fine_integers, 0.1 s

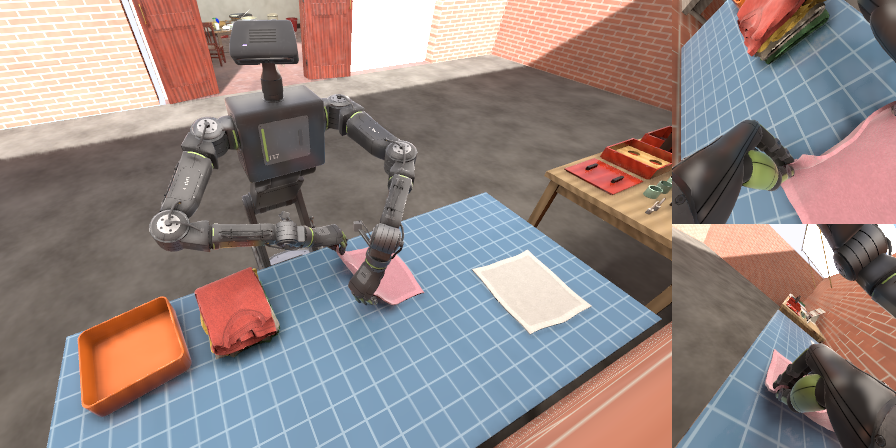R 358 57 850, 1 36 -93, 1 93 36, 0, tips 12 41 124, 22 49 125, 3 53 126, -12 47 121, -27 49 109. L 561 56 852, -4 37 -93, -12 92 38, 0, tips 14 -38 125, 20 -52 126, 3 -53 126, -13 -47 122, -27 -49 109. Base. Camera 990 -262 1607, -66 33 -68, 44 90 0
35805,5667,85022,200,30827,5787,0,1184,4137,12427,2205,4902,12528,316,5294,12606,-1249,4714,12149,-2722,4878,10874,56080,5644,85185,2039,-30575,-5958,0,1400,-3805,12485,2048,-5205,12598,327,-5318,12629,-1283,-4695,12179,-2746,-4906,10944,0,0,0

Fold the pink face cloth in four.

35756,4130,83570,223,30889,5885,20,1905,7283,10882,1843,3116,11690,464,4168,12024,-1247,4703,12146,-2713,4865,10868,56109,4183,83713,2054,-30605,-5986,0,1954,-7135,10834,1940,-3297,11695,458,-4286,12090,-1282,-4686,12178,-2747,-4901,10944,-5,2,2
